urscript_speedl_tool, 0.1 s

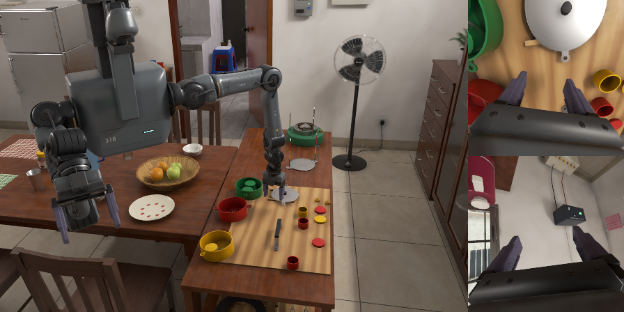R -317 523 698, 35 62 -70, 89 0 45, 94. L 150 1063 1639, 0 100 0, 88 0 -47, 68. Base. Camera 1144, -2 46 89, 100 3 0

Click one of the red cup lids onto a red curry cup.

speedl(in_tool([0.000, 0.000, 0.000, 0.00, 0.00, 0.00]), a=5) # right
rq_move(0) # right
speedl(in_tool([-0.126, 0.220, 0.012, 0.00, 0.00, 0.31]), a=5) # left
rq_move(70) # left
set_base([0.000, 0.000, 0.00])
